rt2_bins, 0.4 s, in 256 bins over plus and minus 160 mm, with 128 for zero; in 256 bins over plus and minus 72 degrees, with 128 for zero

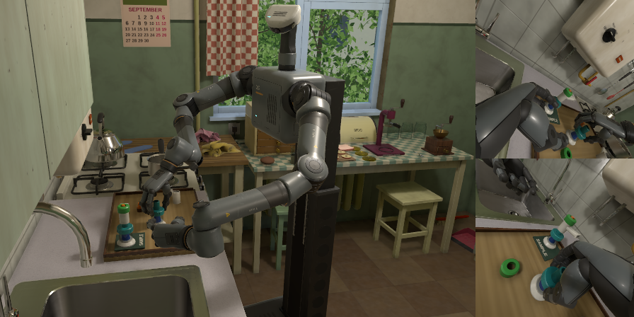R 568 64 77, 4 2 -100, 93 36 4, 40, tips 17 19 123, 26 75 125, 6 76 125, -14 42 57. L 595 282 138, -24 -95 -20, -96 22 15, 35, tips 17 -11 124, 27 -81 125, 6 -44 75, -13 -40 67. Camera 864 1374 726, -39 -86 -33, -91 41 2

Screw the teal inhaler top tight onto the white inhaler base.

0 128 128 128 128 126 53 188 128 128 128 128 128 128 128 128 128 128 128 128 128 128 128 128 128 128 163 128 128 128 128 128 128 128 128 128 128 128 128
